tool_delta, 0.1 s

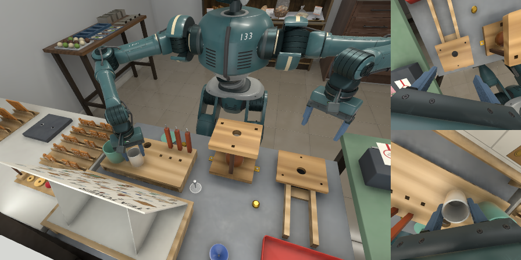R -289 607 504, -1 100 0, -94 0 -35, 53. L 352 447 442, 0 100 0, -65 0 76, 87. Base. Camera 1418, -5 69 72, 100 7 0

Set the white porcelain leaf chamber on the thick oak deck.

R500500496500500500489 L500500500500500500500 B500500500
